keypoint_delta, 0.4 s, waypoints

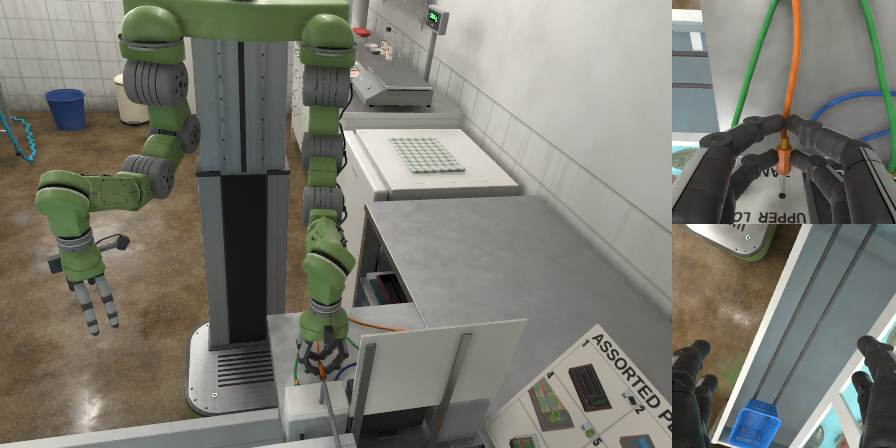R -434 713 725, 0 100 1, 62 0 -79, 126, tips 18 -74 147, 18 74 147, -18 74 147, -18 -74 147. L 33 782 666, 0 100 -2, 98 0 21, 0, tips 18 8 145, 18 -6 145, -18 -11 146, -18 12 146. Base. Camera 1694, 5 55 83, 100 -8 0

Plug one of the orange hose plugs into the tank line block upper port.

R500500500i500500500m500500500r500500500 L504501482500500498500500498t500467476i500544463m500546463r500452463 B500500500
